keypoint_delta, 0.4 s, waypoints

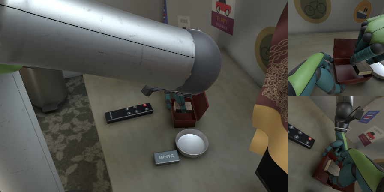R 128 670 673, 24 97 1, -4 0 100, 21, tips 15 22 124, 15 71 125, 6 45 63, -10 43 56, -22 41 51. L 131 730 734, 10 72 -68, -98 -2 -17, 45, tips 15 -7 124, 15 -88 125, 6 -45 62, -10 -42 56, -22 -42 51. Camera 744, 0 68 73, 100 0 0

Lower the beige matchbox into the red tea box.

R499505508504499515505499485t500508498i500492498m500500500r501499500l501500501 L499501500518499502487499498t501477498i501524498m500501501r500501501l501501501
